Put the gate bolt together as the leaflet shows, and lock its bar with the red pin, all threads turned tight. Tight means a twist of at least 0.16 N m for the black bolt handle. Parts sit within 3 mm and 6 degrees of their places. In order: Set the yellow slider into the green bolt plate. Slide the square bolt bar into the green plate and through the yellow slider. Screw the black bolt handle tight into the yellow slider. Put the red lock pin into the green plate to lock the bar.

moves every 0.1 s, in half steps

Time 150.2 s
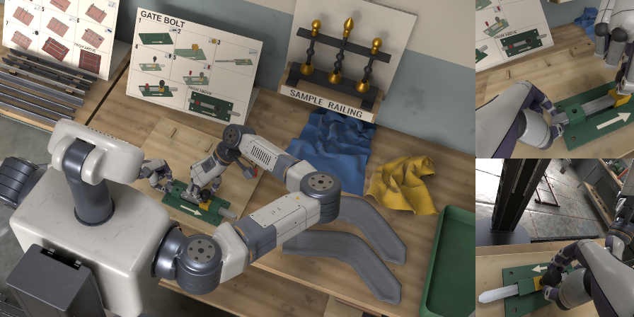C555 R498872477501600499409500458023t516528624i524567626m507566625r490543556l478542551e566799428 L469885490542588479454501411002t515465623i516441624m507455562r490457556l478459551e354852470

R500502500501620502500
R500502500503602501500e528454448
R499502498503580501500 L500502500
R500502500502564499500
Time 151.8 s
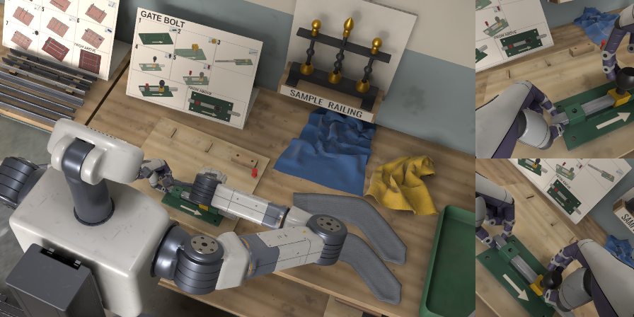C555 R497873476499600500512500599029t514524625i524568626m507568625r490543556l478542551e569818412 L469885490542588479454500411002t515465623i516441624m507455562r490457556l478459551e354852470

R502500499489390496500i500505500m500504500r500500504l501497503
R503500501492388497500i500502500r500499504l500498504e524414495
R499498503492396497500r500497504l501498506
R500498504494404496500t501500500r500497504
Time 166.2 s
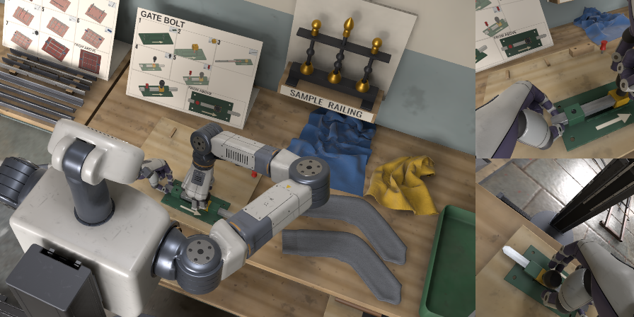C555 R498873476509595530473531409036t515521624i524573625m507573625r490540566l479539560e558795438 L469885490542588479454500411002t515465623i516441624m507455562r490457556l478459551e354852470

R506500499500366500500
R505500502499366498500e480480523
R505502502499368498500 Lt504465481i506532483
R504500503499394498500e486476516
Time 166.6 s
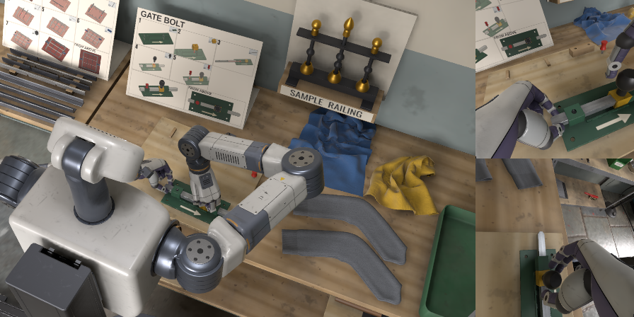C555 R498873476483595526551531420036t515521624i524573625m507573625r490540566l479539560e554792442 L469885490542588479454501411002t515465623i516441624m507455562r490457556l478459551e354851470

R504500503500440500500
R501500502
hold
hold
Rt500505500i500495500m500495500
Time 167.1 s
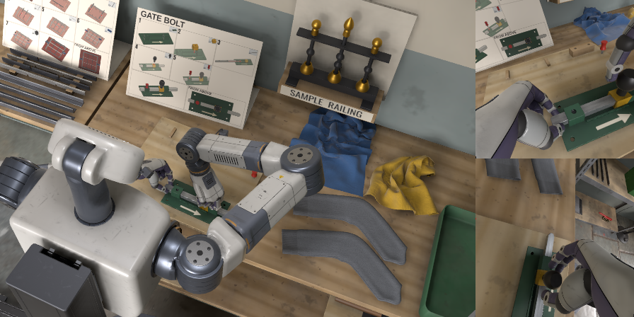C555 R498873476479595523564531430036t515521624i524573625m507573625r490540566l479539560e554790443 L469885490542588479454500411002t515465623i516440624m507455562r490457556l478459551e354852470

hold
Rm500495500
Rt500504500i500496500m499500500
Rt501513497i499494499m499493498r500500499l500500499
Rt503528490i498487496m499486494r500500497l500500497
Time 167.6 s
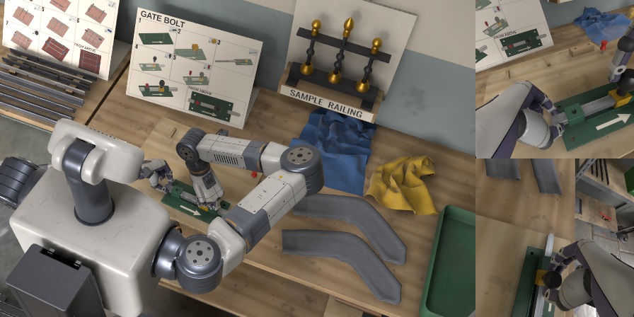C555 R498873476479595523564531430027t515526624i524567625m506569625r490540566l479539559e554790443 L469885490542588479454501411002t515465623i516440624m507455562r490457556l478459551e354852470

R500500500500508500500t503532487i498485495m500483493
R497500499500548500500t502523492i498489496m500488495r500500497
R496498497500592500500t503525491i498488496m500487495r500500497l501500498
R496498495500624500500t503527490i498487496m499486495l501501498e514520484
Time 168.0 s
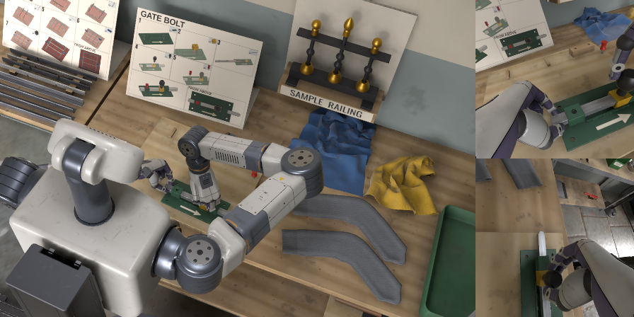C555 R498873476489595529534531411025t515528624i524567625m506568625r491540562l479540556e554792443 L469885490542588479454501411002t515465623i516440624m507455562r490457556l478459551e354852470

R494500496500632500500t503526491r500500497l500500498
R494500496500634500500t503524491i498488496m500487495r500500497l500500498
R493500499503634501500t502523492i498489497l500500498e525512470
R494500501503632501500t502522493m500488496r499501497l500501498
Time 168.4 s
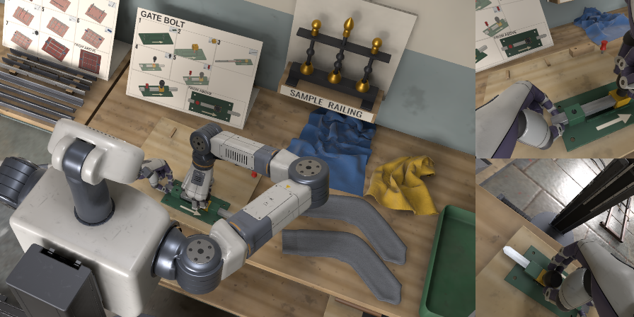C555 R498873475516595527454531417025t515527624i524567625m507568625r491540559l479540553e558796438 L469885490542588479454501411002t515464623i516440624m507455562r490457556l478459551e354852470

R495498503502632499500t502524492l500501498
R495498503500630500500t502523492e530502461
R495500504500632500500
R498500505502632499500r500502499l500501499
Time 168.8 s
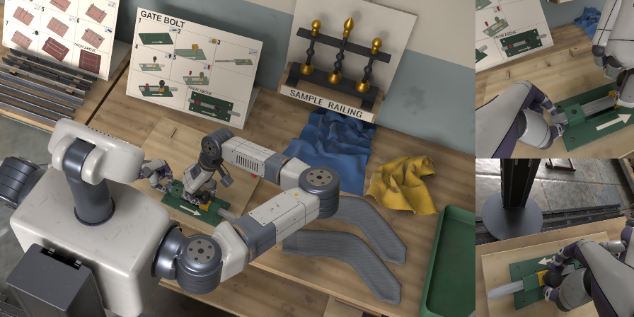C555 R498873475531595506407531479025t515528624i524567625m506568625r490541557l478541552e563796432 L469885490542588479454501411002t515464623i516440624m507455562r490457556l478459551e354852470

R498500505502634499500e526490463
R498500505500632500500e523504464
R500500504500628500500e516524468
R500500504500626500500
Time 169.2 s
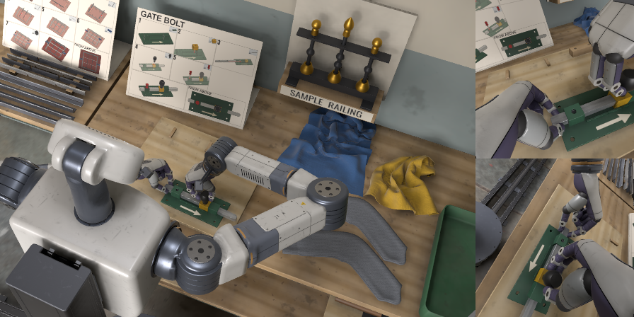C555 R497873475525595481423531556025t515527624i524567625m506568625r490543556l478542551e568798425 L469885490542588479454500411002t515465623i516440624m507455562r490457556l478459551e354852470

R503500505502626499500
R504500505500628500500
R504500503499632498500
R505500502499634498500e486528516
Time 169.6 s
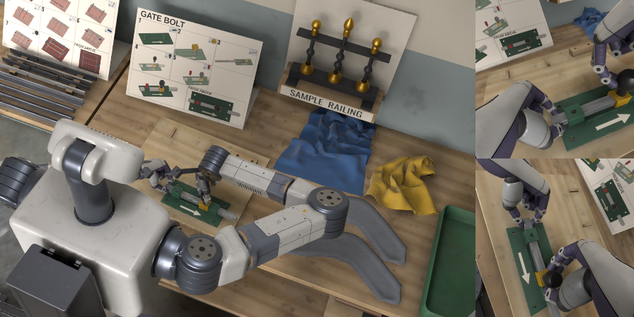C555 R497873476503595469490531594025t514528624i524567625m506568625r490543556l478542551e568803422 L469885490542588479454500411002t515464623i516440624m507455562r490457556l478459551e354852470

R505500502499634498500
R504500500500632500500
R504500498498632501500e469522537
R505500496497632499500
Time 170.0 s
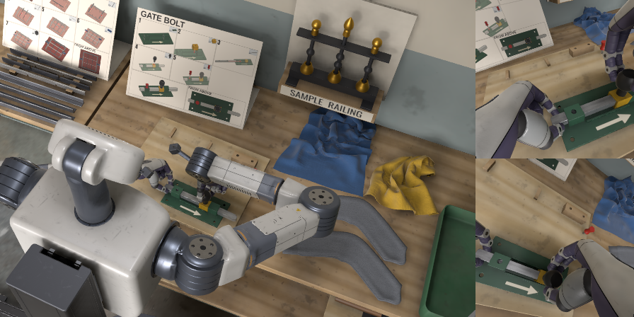C555 R497873476478595478565531570025t514528624i524567625m506569625r490543556l478542551e564809427 L469885490542588479454500411002t515464623i516440624m507455562r490457556l478459551e354853470

R505500496497632499500t503519494i499491497m500489496e467526536 Lt505466482
R504500494497632499500t501508498i499496499m500495499
R502500495499626498500t500499500i500501500m500501500
R501500497499554498500t500497500i500503500m500503500
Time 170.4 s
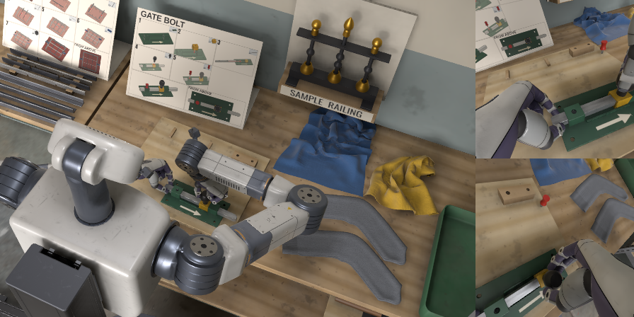C555 R498873476469595501595531499028t514526624i524568625m506570625r490543556l478542551e558816432 L469885490542588479454500411002t516465623i517440624m507455562r490457556l478459551e354852470

R498500501500462500500t500496500i500504500m500504500e508482498
R498500505498392501500t500497500m500503500
R497500504498370501500t500497500i500501500
R495500504500366500500i500501500m500499500r500498503l500500503e533456473
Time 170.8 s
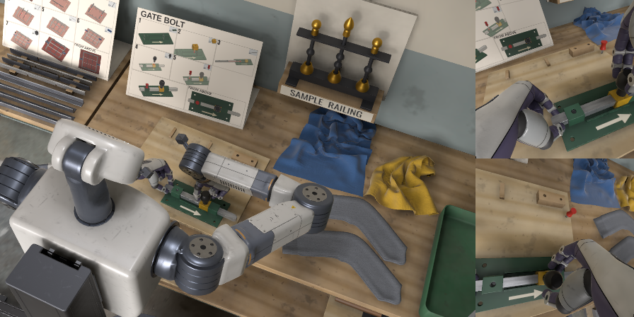C555 R497873476475595481577531555035t514522624i524571625m506573625r490543556l478542551e561812430 L469885490542588479454501411002t516465623i517440624m507455562r490457556l478459551e354852470

R495500503500366500500m500499500r500498506l501498505
R495500503500368500500r500499504l500499503e531456472
R495500498500368500500r500500502l501498505
R495498498501368502500r500500502
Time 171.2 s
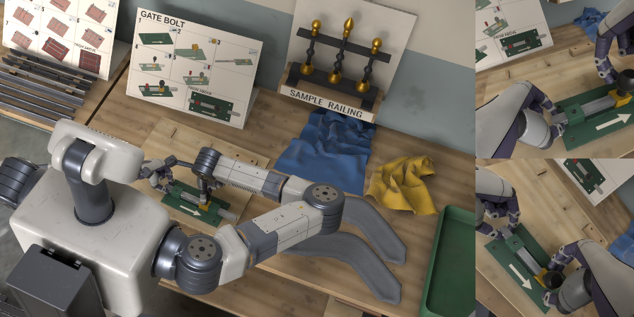C555 R497873476498595469508532595035t514522624i524572625m506572625r490541561l479540557e566804425 L469885490542588479454501411002t516465623i517440624m507455562r490457556l478459551e354852470

R495500498501368502500e512466488
R495500498500370500500r500500502l500500502
R496500497500372500500r500500502
R496498495500374500500r500500502
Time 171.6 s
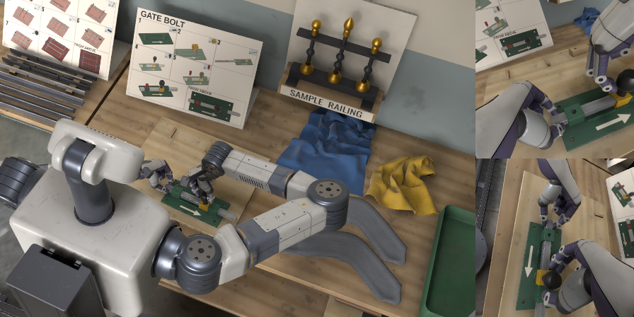C555 R497873476522595477435532569035t514522624i524572625m506572625r490541564l478539559e568798424 L469885490542588479454501411002t516465623i517440624m507455562r490457556l478459551e354852470

R497500495499374503500r500500502
R498500496501372502500r500500502
R500500496500368500500
R502500495500366500500
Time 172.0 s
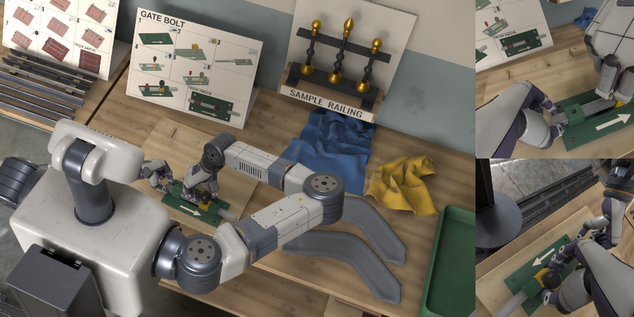C555 R497873475532595501405532498035t514522624i524572625m506572625r490541566l478539559e566797428 L469885490542588479454501411002t516465623i517440624m507455562r490457556l478459551e354852470

R502500495498366501500e473500540
R503500496498366501500
R505500496500366500500e469492542
R505500496500366500500
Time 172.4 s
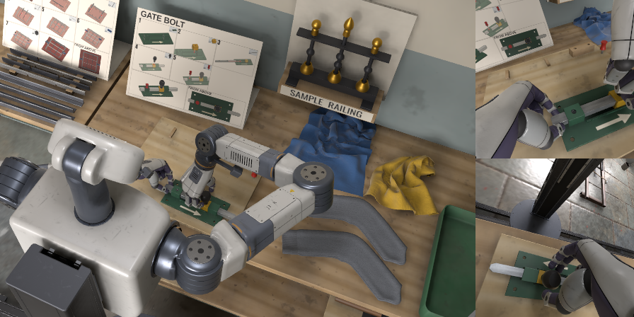C555 R497873475520595524441531426035t514522624i524572625m506572625r490541566l478539559e560797435 L469885490542588479454501411002t516465623i517440624m507455562r490457556l478459551e354852470

R505500497500368500500
R506500499500370500500e475488530
R507502501500368500500
R506500504500368500500e480476523
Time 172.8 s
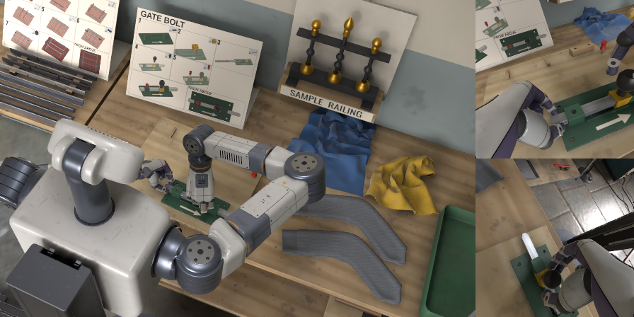C555 R498873476495595531517531406035t514522624i524572625m506572625r490541566l478539559e556795441 L469885490542588479454501411002t516465623i517440624m507455562r490457556l478459551e354852470

R504500503498368501500
R504498503500396500500
R503500501499444498500
hold
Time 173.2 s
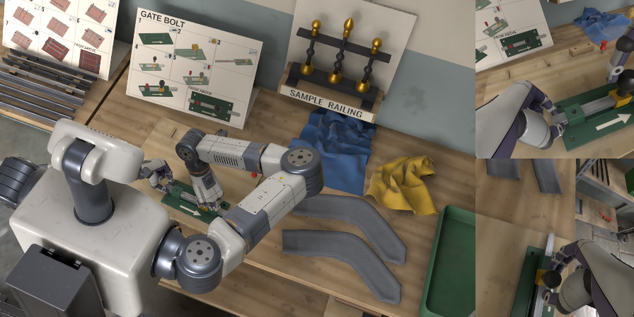C555 R498873476479595522565531431035t514522624i524572625m506572625r490541566l478539559e554792443 L469885490542588479454501411002t516465623i517440624m507455562r490457556l478459551e354852470

hold
hold
Rt501504501i500496501m500495500
hold
Rt501504500i500496500m500495500
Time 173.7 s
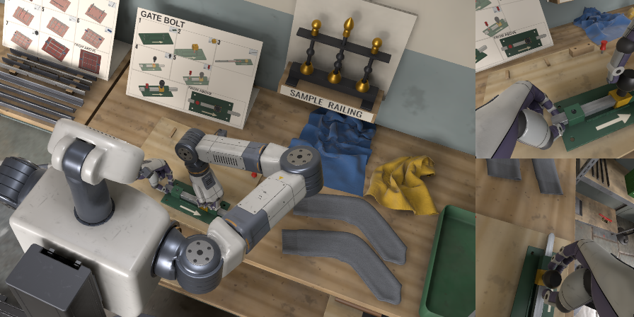C555 R498873476480595522565530430030t515524625i524569626m506570626r490541566l478539559e554792443 L469885490542588479454501411002t516465623i517440624m507455562r490457556l478459551e354852470

Rt500506500m500500499
R498500501t501509498i499494499m500495498
Rt502524492i498487496m499488495r500500497l500500498
Rt504536484i497479493m499480492l501500497
Rt504538482i497478492m499479491r500500497
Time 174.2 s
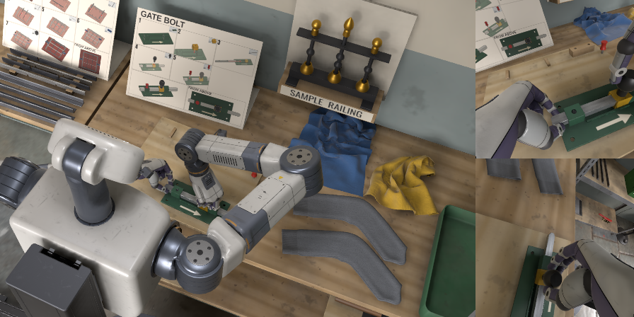C555 R498873476480595522565530430024t515529624i524567625m506568625r490541563l479539557e554792443 L469885490542588479454501411002t516465623i517440624m507455562r490457556l478459551e354852470

R500498500501512502500r500500497l501501497
R499498498501554502500t504537483r500500497e503504496
R496498497501600502500t504535484i497479493m500480492l500500498
R495498498500628500500t505533486i497480494m500481493r500500497l500500498
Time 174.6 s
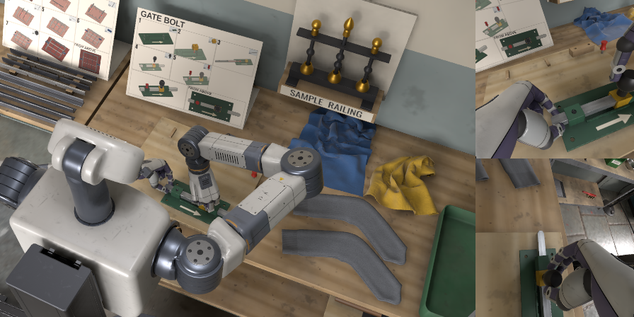C555 R498873476490595529532530410024t514529624i525567625m506568625r490540560l479540555e554793443 L469885490542588479454501411002t516465623i517440624m507455562r490457556l478459551e354852470

R496498500500634500500t504531487i497481494m500483493l500500498e520522477
R496500500500634500500t504529489i497483495m500483494r500501497l500501498
R496500500501634502500t504527490i497484495m500485494l500501498e530508465
R496500502501636502500t504525491
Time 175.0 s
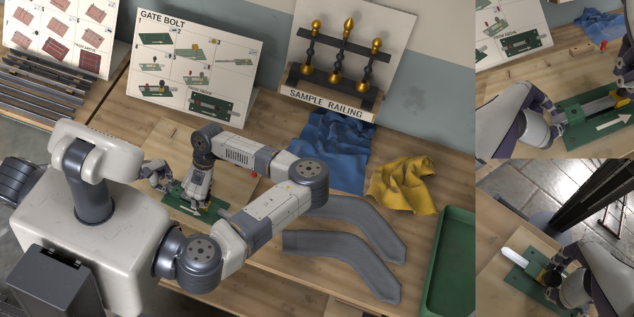C555 R498873476515595525451530418024t514528624i525567626m506568625r490541557l478541552e558797438 L469885490542588479454501411002t516465623i517440624m507455562r490457556l478459551e354852470

R497500504500636500500t503524492i497486496m499486495r499501499
R497500504500636500500t503523492m499487495l500501499e531502458
R497498504502634499500r500501499
R500498504502634499500t503524492r500501499
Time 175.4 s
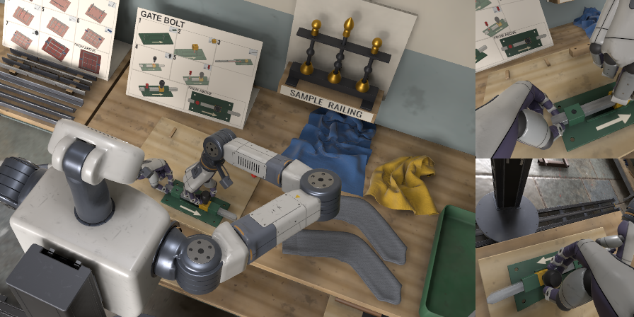C555 R498873476530595504406530485024t515528624i524567626m505568625r490542556l478542551e564797431 L469885490542588479454501411002t516465623i517440624m507455562r490457556l478459551e354853470

R500500504500630500500t503526491i498485495m500486495
R500500504500628500500
R500498504500624500500e515542462
R502498504500626500500e509578455
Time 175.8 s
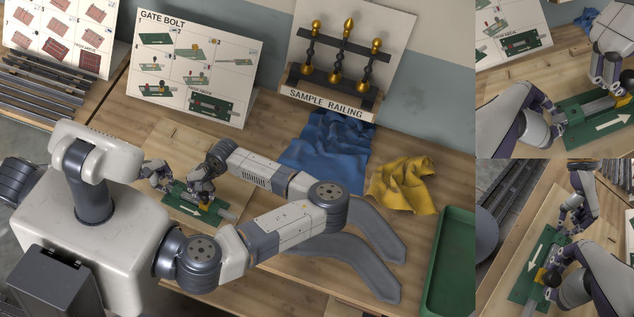C555 R498873476525595483420530551024t514528624i525566625m505567625r490543556l478542551e568799424 L469885490542588479454501411002t516465623i517440624m507455562r490457556l478459551e354852470

R504500503498628501500
R505500502497632499500
R504498500499634498500
R504500498499636498500 L498502501
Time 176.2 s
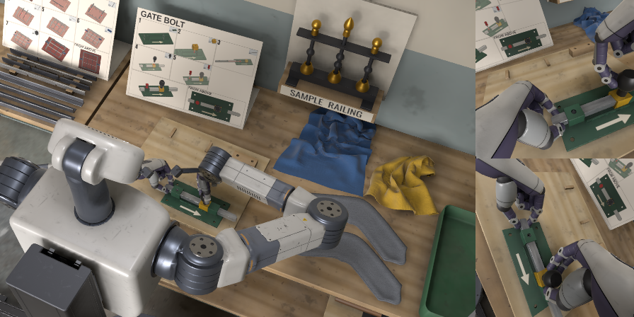C555 R498873476500595470496530595024t514528624i525566625m505568625r490543556l478542551e568811419 L469885490542588479454500411002t516465623i517440624m507455562r490457556l478459551e354852470

R504500498499636498500
R504500498497600499500
R501498497497554499500
Rt505526491i497485496
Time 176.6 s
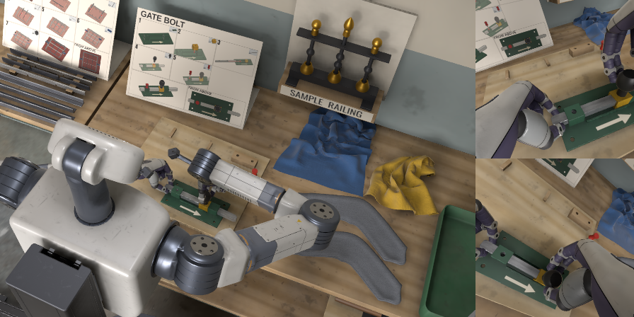C555 R498873476484595474547530583024t514528624i525566625m505568625r490543556l478542551e564817422 L469885490542588479454501411002t516465623i517440624m507455562r490457556l478459551e354852470

hold
hold
R499500498500510500500
R499500498500520500500e495502507
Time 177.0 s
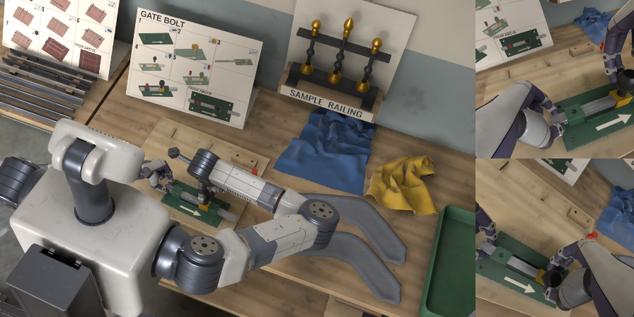C555 R498873476484595474549530582024t515528624i525567626m505568625r490543556l478542551e564817422 L469885490542588479454500411002t516465623i517440624m507455562r490457556l478459551e354852470

R499500498500528500500t503524491i497485495m501487495
R502498499498528501500
R502500499498528501500
R502498499498528501500
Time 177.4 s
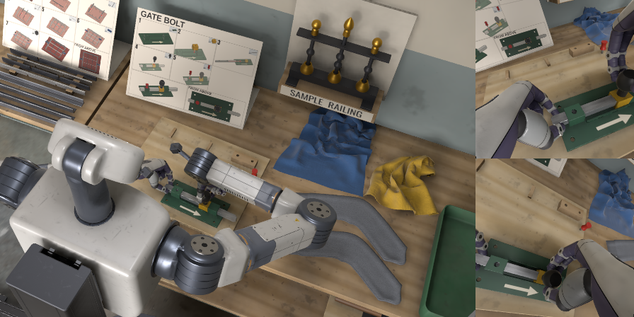C555 R498873476479595478564530570024t515527624i524566625m507568625r490543556l478542551e563819423 L469885490542588479454501411002t516465623i517440624m507455562r490457556l478459551e354852470

R499498498500528500500t504527490i497485495
R499498498500530500500t504528490i497484495m499486495
R501498497500528500500
R501498497498530501500
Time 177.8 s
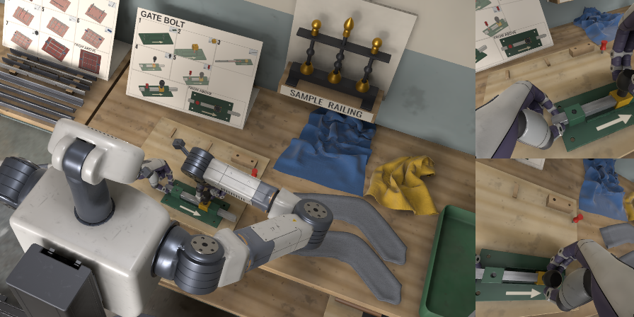C555 R498873476475595483576530558024t513528624i524566625m506568625r490543556l478542551e561821425 L469885490542588479454500411002t516465623i517440624m507455562r490457556l478459551e354852470

R501498497498528501500e490502512
R501500497497530499500
R501498497497528499500t507527490i497485495e495492513
R501498497498528501500e498486514
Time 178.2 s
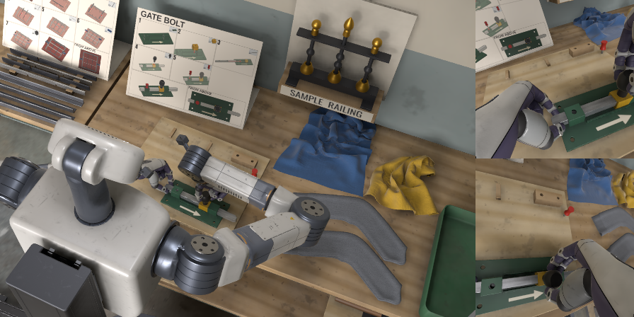C555 R498873476473595487585530542024t512528624i524566625m506568625r490543556l478542551e559822426 L469885490542588479454500411002t516465623i517440624m507455562r490457556l478459551e354852470

R501498497498522501500t509526490
R502498499500516500500e500488509
R502498499498512501500e501488506
R502498499498512501500
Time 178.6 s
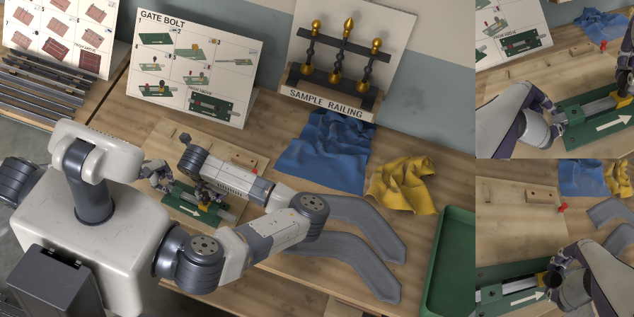C555 R498873476471595490589530534024t512528624i524566625m507568625r490543556l478542551e559819428 L469885490542588479454500411002t516465623i517440624m507455562r490457556l478459551e354852470

R501498497498512501500t510528490i497485495m499485494e501488506
R501498497500510500500
R502498499500510500500
R502498499498510501500
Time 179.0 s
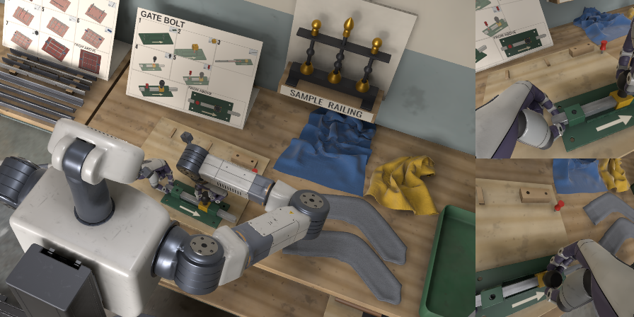C555 R498873476471595492591530528024t512528624i524566625m506568625r490543556l478542551e559818429 L469885490542588479454500411002t516464623i517440624m507455562r490457556l478459551e354852470

R502498499498512501500t511527490
R502498499498512501500
R502498499498512501500
R500500500500498500500t512527491m500486495 L500498500
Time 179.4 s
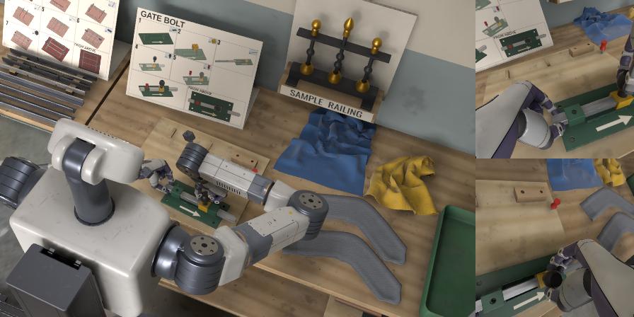C555 R498873476470595493593531522024t512528624i524565625m506568625r490543556l478542551e559819429 L469885490542588479454500411002t516464623i517440624m507455562r490457556l478459551e354852470

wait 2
L500500500i506533482
hold
Rt508518495i498491497m499491497
Rt502504499i499498499m500498499
Rt500499500i500502500m500501500
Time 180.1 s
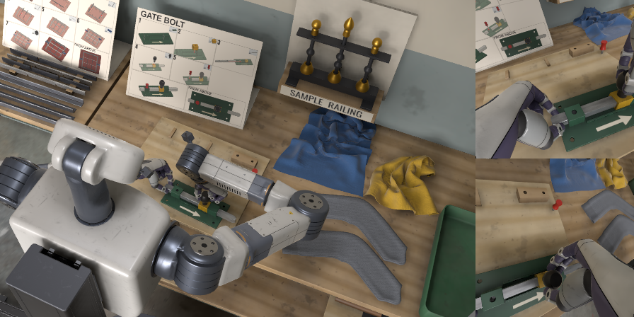C555 R498873476471595493592530526026t513526624i525566625m507568625r490543556l478542551e559818429 L469885490542588479454500411002t516464623i516440624m507455562r490457556l478459551e354852470

Rt500497500i500504500m500504500
Rt501494500i500506500m500506500r500500501l500500501
Rt502495500i499505500r500500503l501498503
Rm500501500r500499503l501497504
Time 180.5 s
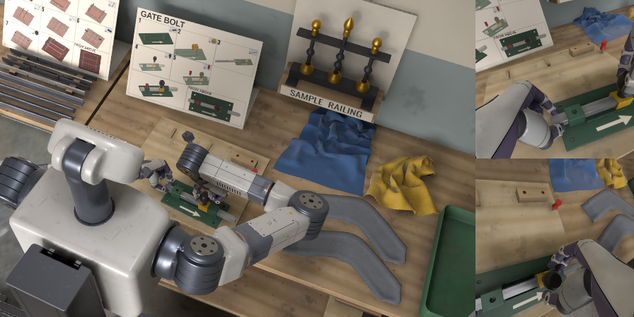C555 R498873476471595493592530525038t514521624i524572625m507574625r490542558l478541553e559819429 L469885490542588479454500411002t515464623i516440624m507455562r490457556l478459551e354852470

Rt501500500r500498506l500499503
Rr500499504l500499502
Rr500500504l500500502
Rr500500502
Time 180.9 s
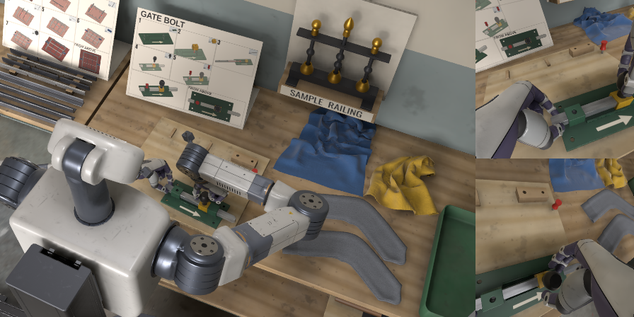C555 R498873476471595493592530525037t515521624i524573625m507573625r490541563l478540556e559819429 L469885490542588479454501411002t515464623i516440624m507455562r490457556l478459551e354852470

Ri500499500r500500502l500500502
Rr500500502
Rr500500502l500500502 Lt504469486i506530485
Lt502485495i503515495
Rr500499501 Lt500501500i500499500
Rl501500501 Lt500502500i499497500
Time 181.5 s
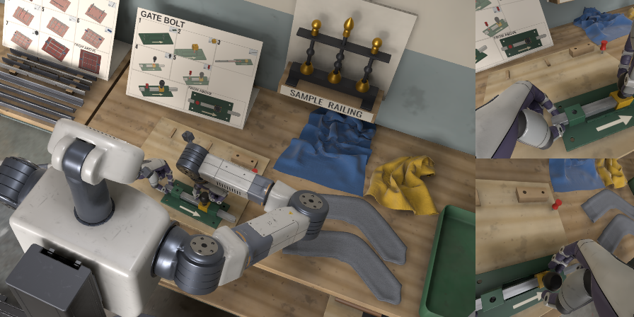C555 R498873476471595493592530525036t515521624i524572625m507573625r490541566l478540558e559819429 L469885490542588479454501411004t515466624i517440625m507455562r490457556l478459551e354852470

Lt500504500i499495500
Lt500508500i499493500m500500502r500501502l500501502
Lt500508500i500493500m500503505r500500504l500501503
Lt500505501i500497501m500501506r500501503
